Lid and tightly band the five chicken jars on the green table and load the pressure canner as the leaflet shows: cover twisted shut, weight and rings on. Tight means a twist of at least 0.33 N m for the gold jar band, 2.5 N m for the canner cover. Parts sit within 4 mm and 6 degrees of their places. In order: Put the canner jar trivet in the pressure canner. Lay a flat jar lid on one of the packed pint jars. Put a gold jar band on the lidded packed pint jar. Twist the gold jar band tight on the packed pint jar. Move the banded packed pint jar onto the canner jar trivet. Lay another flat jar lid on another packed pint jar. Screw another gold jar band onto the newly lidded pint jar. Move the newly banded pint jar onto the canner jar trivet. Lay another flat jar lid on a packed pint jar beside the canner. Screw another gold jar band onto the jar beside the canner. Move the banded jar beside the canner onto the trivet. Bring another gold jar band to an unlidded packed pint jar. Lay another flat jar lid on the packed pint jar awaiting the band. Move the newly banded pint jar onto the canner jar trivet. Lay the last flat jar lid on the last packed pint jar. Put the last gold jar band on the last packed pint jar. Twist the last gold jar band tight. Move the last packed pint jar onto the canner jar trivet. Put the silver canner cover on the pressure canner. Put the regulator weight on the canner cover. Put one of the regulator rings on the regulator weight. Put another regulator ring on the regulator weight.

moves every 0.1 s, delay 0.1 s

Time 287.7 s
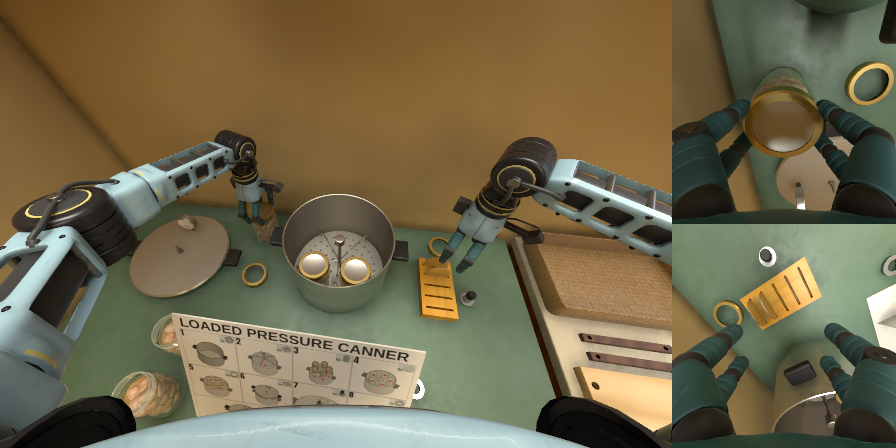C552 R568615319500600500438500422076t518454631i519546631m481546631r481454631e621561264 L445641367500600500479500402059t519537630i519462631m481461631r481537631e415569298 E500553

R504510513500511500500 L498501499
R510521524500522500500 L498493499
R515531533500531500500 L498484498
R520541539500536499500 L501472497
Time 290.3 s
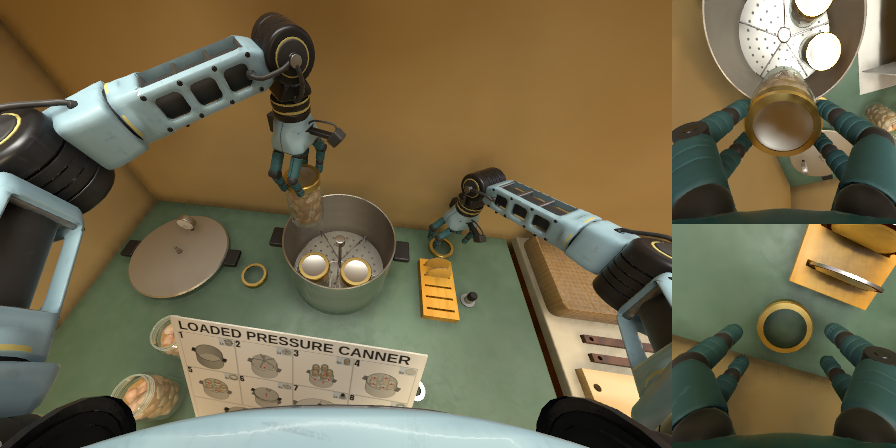C553 R585655351500600500402500480076t518454631i519546631m481546631r481454631e604577280 L483587343500600500455500411059t519537630i519462631m481461631r481537631e421545300 E500553

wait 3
L499503498
L499511498
L499525498
L499538498
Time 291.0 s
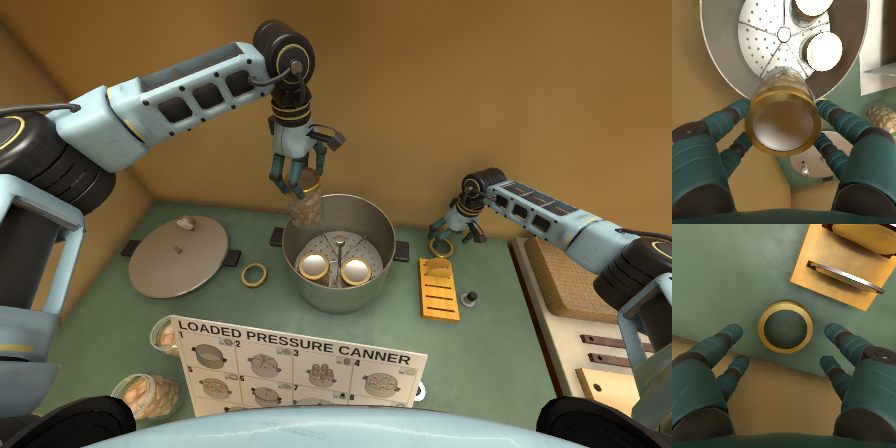C553 R585655351500600500402500480076t518454631i519546631m481546631r481454631e604577280 L483591343500600500455500411059t519537630i519462631m481461631r481537631e421547301 E500553

L499550498
L499558498
L499562498
L499563498
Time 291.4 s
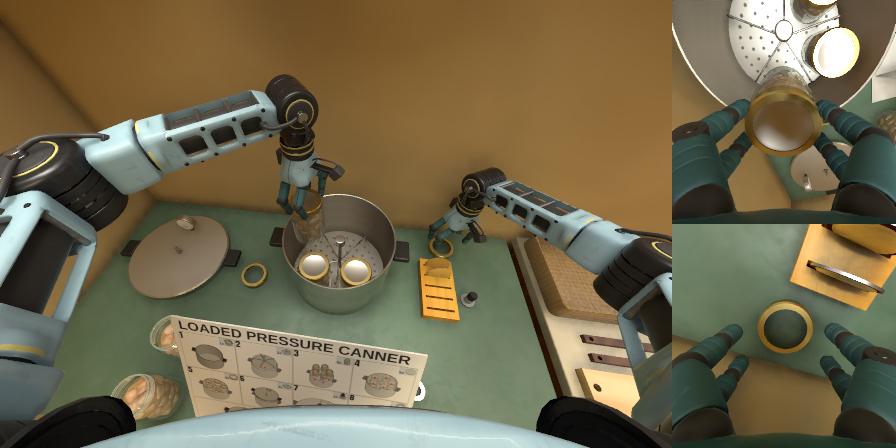C553 R585655351500600500402500480076t518454631i519546631m481546631r481454631e604577280 L483611343500600500455500411059t519537630i519462631m481461631r481537631e420556300 E500553

L499559498
L499552499
L499540498
L499528499
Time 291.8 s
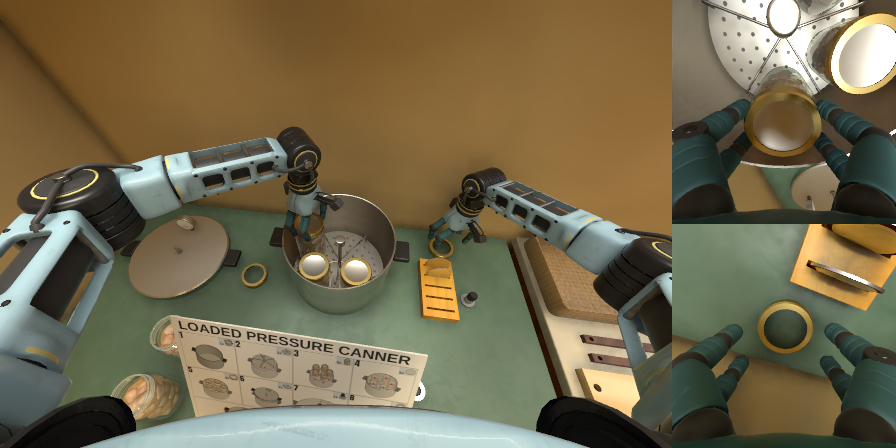C553 R585655350500600500402500480076t518454631i519546631m481546631r481454631e605577279 L483631343500600500455500411059t519537630i519462631m481461631r481537631e421564300 E500553

L499517498
L499510499t500483497i500528494m500528494r500473494
L499504499t500494499i500510499m500510499r500491499
Lt500501500i500499500m500499500r500501500
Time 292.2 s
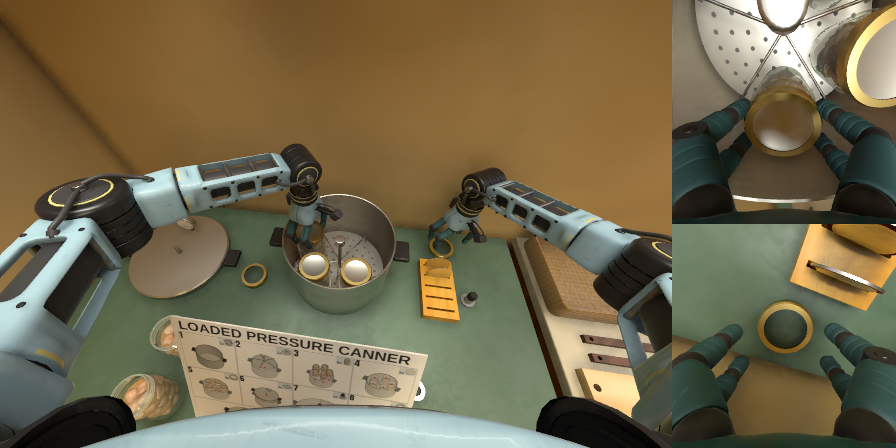C553 R585655351500600500402500480076t518454631i519546631m481546631r481454631e604577280 L483636344500600500455500411060t519538630i519461631m481460631r481538631e422567300 E500553

Lt500503500i500497500m500497500r500503500
Lt500505500i500495500m500495500r500505500
Lt499508500i500493500m500493500r500507500
Lt499506501
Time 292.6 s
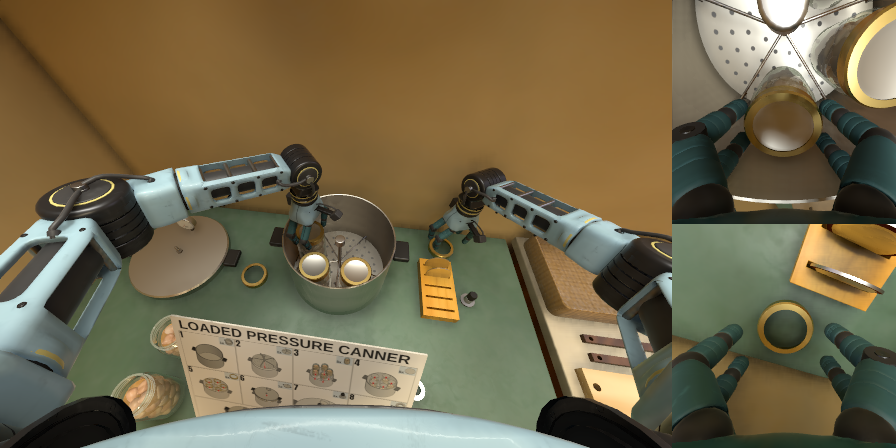C553 R585656351500600500402500480076t518454631i519546631m481546631r481454631e604577280 L483636344500600500455500411073t519544630i519455631m481455631r481544631e422567300 E500553

Li500498500m500498500r500503500
hold
Lt500499500m500501500
Lm500501500
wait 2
R499499499500505500500 L499490498
R498499499500510500500 L499479498t500502500i500498500m500499500r500502500
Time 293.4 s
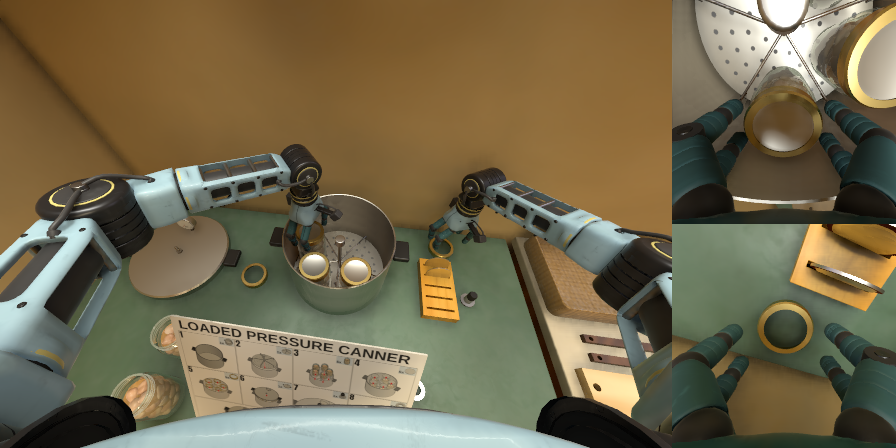C553 R585655351500600500402500481076t518454631i519546631m481546631r481454631e604577280 L483635344500600500455500411075t519545631i519454631m481454631r481546631e422566300 E500553

R498499499500513500500 L499462499
R498499499500514500500 L499450499
L500452499m500499500
R499499498500505500500 L499462499
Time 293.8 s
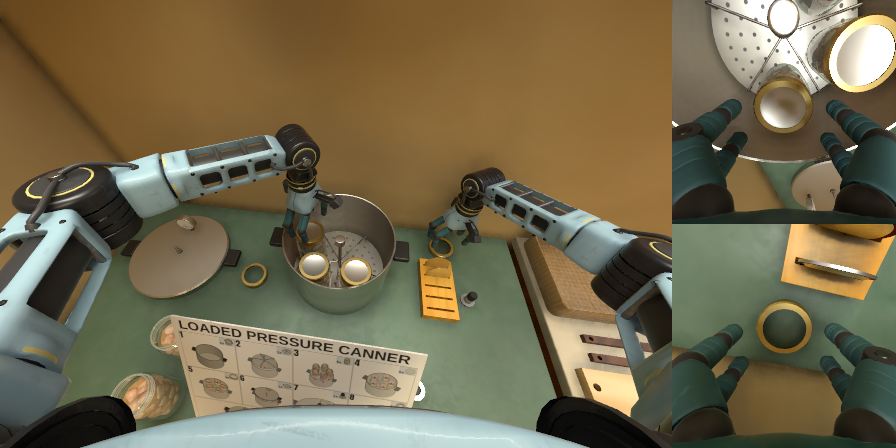C553 R585656351500600500400500496076t518454631i519546631m481546631r481454631e604577280 L483621344500600501455501411078t519547631i519452631m481453631r481547631e420560300 E500553

L499477499
hold
hold
hold
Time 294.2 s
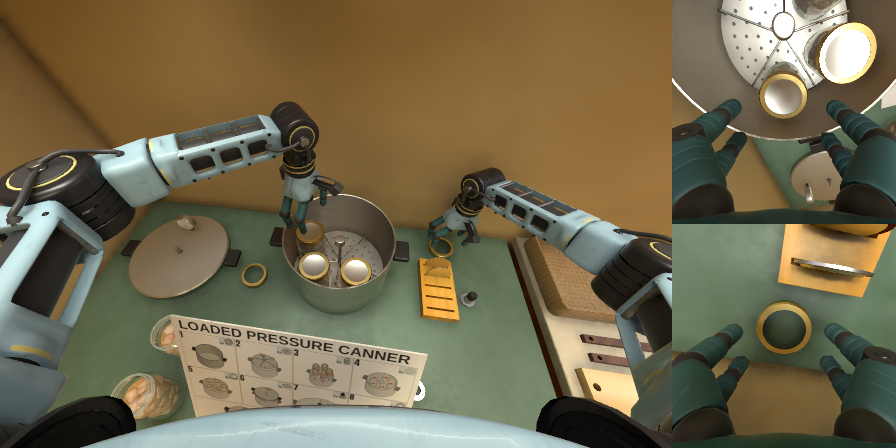C553 R585656351500600500400500498076t518454631i519546631m481546631r481454631e604577280 L483615344500600500455500411078t519547631i519452631m481453631r481547631e420558300 E500553

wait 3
L499500499
hold
hold
R499506500
R499515500
R499526500
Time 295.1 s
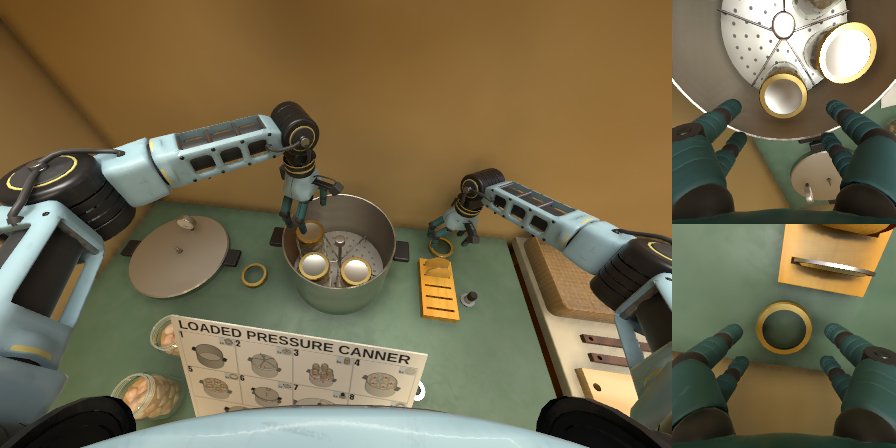C553 R585658351500600499400500498076t518454631i519546631m481546631r481454631e603578281 L483616344500600500455500411078t519547631i519452631m481453631r481547631e420558301 E500553

R500532499501500500500t500499500
R500528499t500505500i500492500m500492500r500508500
R500519499t500502500i500498500m500498500r500502500
R499509498t500507500i500489500m500489500r500511500
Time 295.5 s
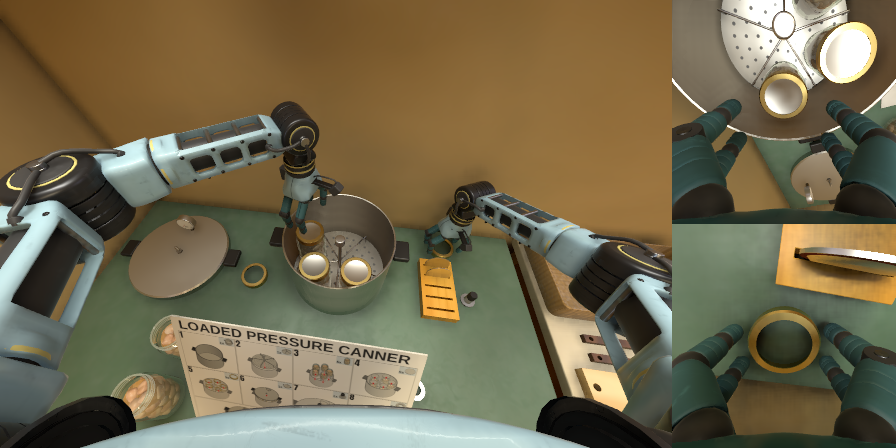C553 R585667351500600500400500498070t518456631i519542631m481542631r481458631e599582282 L483616344500600500455500411078t519547631i519452631m481453631r481547631e420558300 E500553

R499503498t500500499i500502500m500502500r500498500
Rt500499500
Rt500505500i500501500m500501500r500499500
Rt500505500i500501500m500501500r500499500
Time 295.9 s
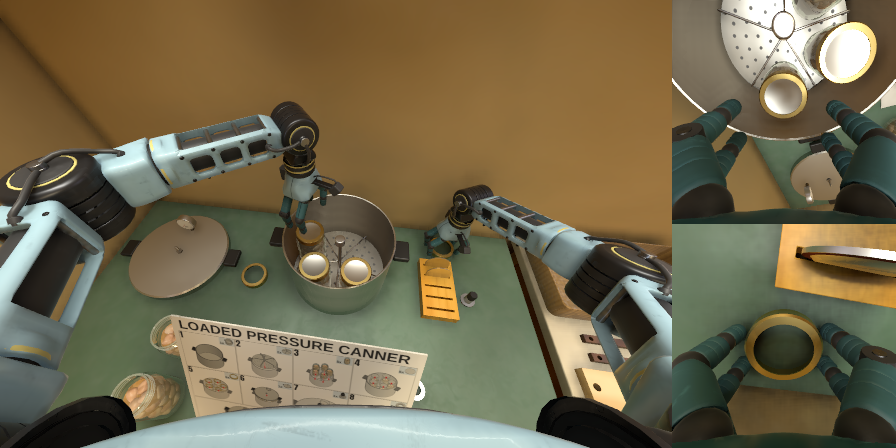C553 R585669351500600500400500498069t518458631i519542631m481543631r481457632e599582282 L483616344500600500455500411078t519547631i519452631m481453631r481547631e420558301 E500553

hold
R499499499t500501500m500499500
Rt500509499i500484499m500484499r500515499
Rt500519496i500469494m500469494r500531494
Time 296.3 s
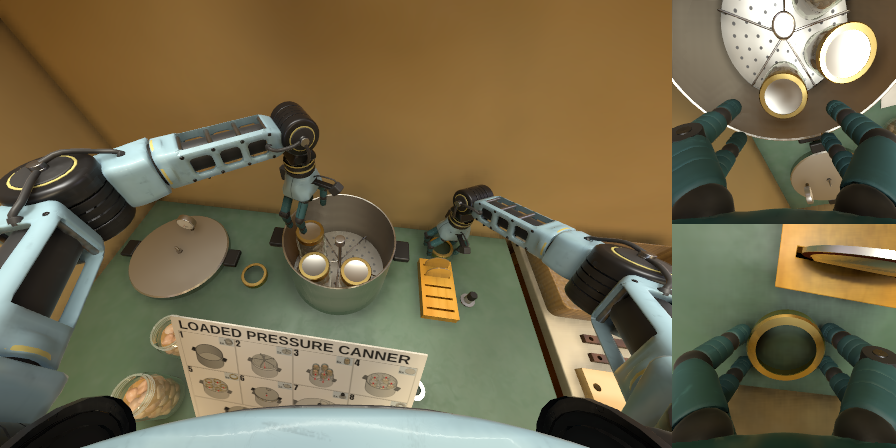C553 R585669351500600500400500498061t519462631i519540632m481540631r481461632e599582282 L483616344500600500455500411078t519547631i519452631m481453631r481547631e420558300 E500553

Rt500526493i500460489m500460489r500539489
Rt500525494i500463490m500462490r500535490
Rt500522495i500466491m500466491r500531492
Rt500519497i500470493m500469493r500527494
Rt499517497i500472494m500472494r500525495
Rt499516498i500474495m500473495r500523496
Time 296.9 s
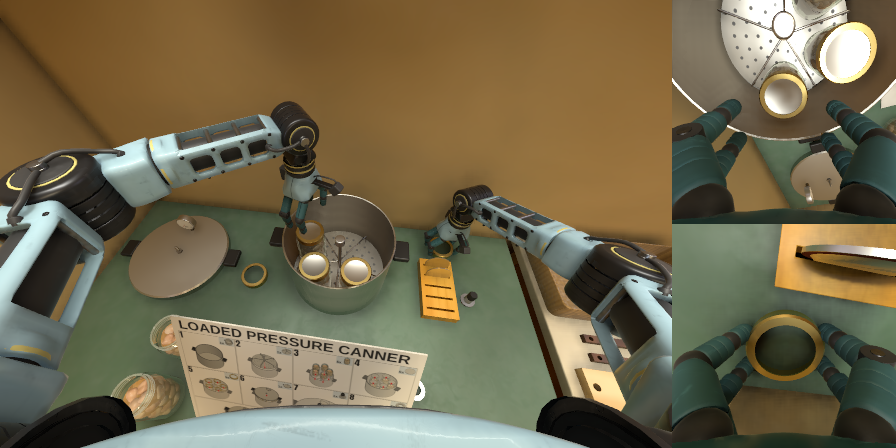C553 R585669351500600500400500498060t519463631i519539631m481539631r481463631e599582282 L483616344500600500455500411078t519547631i519452631m481453631r481547631e420558300 E500553

Ri500475495m500475495r500522496
R499495498t500515498i500476496m500476496r500521497 L499499499500496500500
R499488497 L499499500500491500500
R497475494t500516498m500475496r500522496 L499499501500482500500
R494461488e520481492 L499498503500471500500
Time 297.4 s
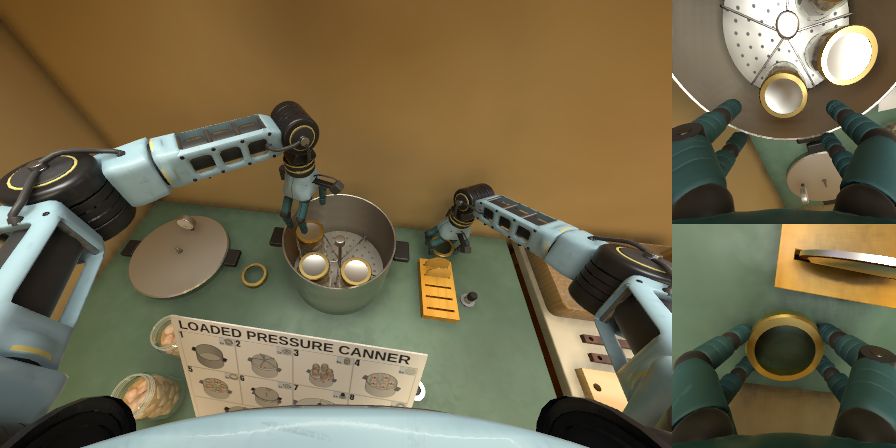C553 R585665350500600500400500498060t519463631i519539631m481539631r481462631e601581280 L483615344500600500464500407078t519547631i519452631m481453631r481547631e420558300 E500553

R490452479 L500498504500461500500
R485447469 L500498505501454500500
R481452459 L500498505501451500500
R476459451 L499498505501449500500
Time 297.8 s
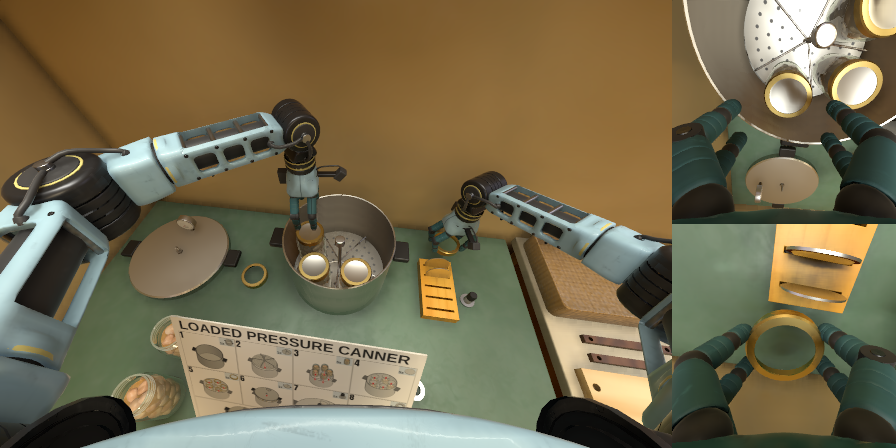C553 R579647340500600502400500498060t519463631i519539631m481539631r481462631e611573274 L483615346499600500522500402078t519547631i519452631m481453631r481547631e421558301 E500553

R474470445 L499498506500449499500
R472478444 L499499506500449499500
R476485450 L499500506501449500500
R481490461 L500500506501449500500
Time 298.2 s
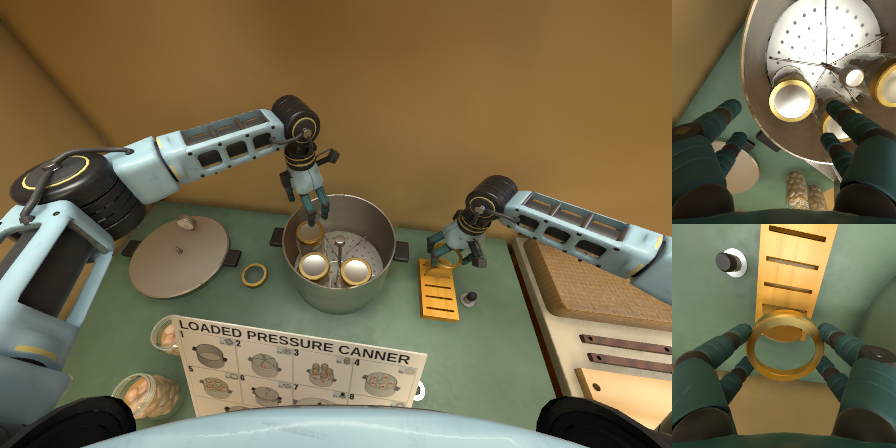C553 R571640324501600502400501498060t519463631i519539631m481539631r481462631e618569265 L483615349500600500569500427078t519547631i519452631m481453631r481547631e423559302 E500553

R488494475 L500500506501449500500
R493498487 L500501506500449500500
L499502506500448500500
L499502506501448500500
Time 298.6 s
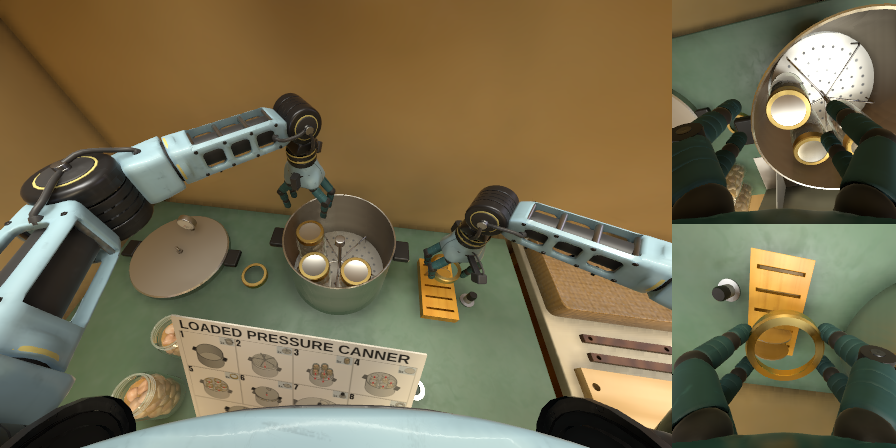C553 R568639318500600501400500498060t519463631i519539631m481539631r481462631e620568263 L484616351500600499599500489078t519547631i519452631m481453631r481547631e425559302 E500553

L499502506501450500500
L499502505501453500500
L499502504500460500500
L499502503500469500500
